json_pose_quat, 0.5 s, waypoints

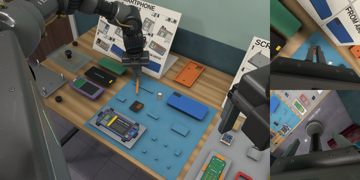R 375 -95 482, 0 0 -100, 0 -100 0, 110. L 510 551 44, 13 7 -99, 87 -48 8, 11. Base. Camera 162 -170 787, 29 62 -73, 90 -43 -1
{"right": {"position": [0.375, -0.095, 0.482], "rotation": [0.000, -1.000, 0.000, 0.000], "gripper": 0.110}, "left": {"position": [0.510, 0.551, 0.044], "rotation": [0.003, 0.858, 0.508, 0.072], "gripper": 0.011}, "base": [0.000, 0.000, 0.000]}

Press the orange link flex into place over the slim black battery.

{"right": {"position": [0.375, -0.096, 0.482]}, "left": {"position": [0.403, 0.463, 0.051], "rotation": [0.003, 0.688, 0.726, 0.005], "gripper": 0.010}}
